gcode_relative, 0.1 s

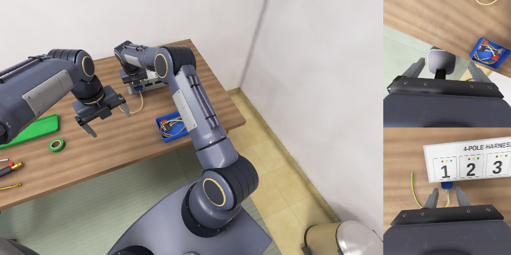R 700 -263 892, 19 -6 -98, -31 -95 0, 43. L 443 -54 1052, 0 0 -100, 0 -100 0, 110. Base. Head -40 57. Camera 28 -46 1530, 41 -35 -84, -65 -76 0

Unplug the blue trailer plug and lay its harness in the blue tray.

T1 G91 G1 X2.6 Y-0.5 Z-9.3 A0.1 B-0.1 C0.1 S43.4
